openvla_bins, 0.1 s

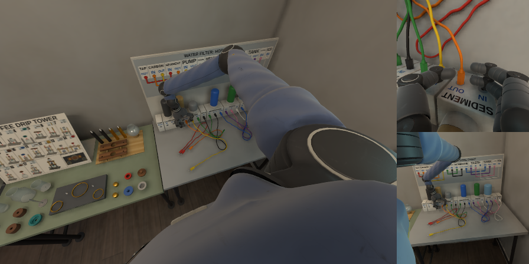R -97 -71 1125, 30 51 81, -89 45 4, 28, tips 0 -25 158, 15 24 160, -15 26 160. Base. Head -34 52. Camera 905, 0 -61 -79

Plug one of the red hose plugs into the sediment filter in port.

131 134 112 128 122 123 45 128 128 128 128 128 128 128 128 128 128 128 128 128 128
